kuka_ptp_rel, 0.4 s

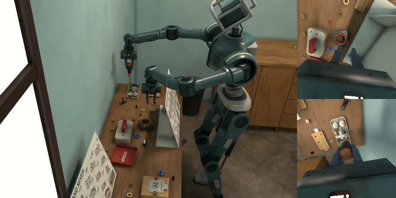R joints 80 32 -82 46 -99 87 114, 614 -330 210, -1 -2 -100, 98 -18 0, 31. L joints 83 19 -97 82 -95 80 -26, 497 56 183, 0 -1 -100, -100 -1 0, 30. Torso joints 476. Base. Camera 655 1619 1275, -8 -82 -56, -100 8 2

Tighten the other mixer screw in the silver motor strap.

R: PTP_REL {A1 0.57, A2 -0.56, A3 -1.28, A4 -0.95, A5 0.78, A6 -0.64, A7 -51.11}
R: GRIP(0.0)
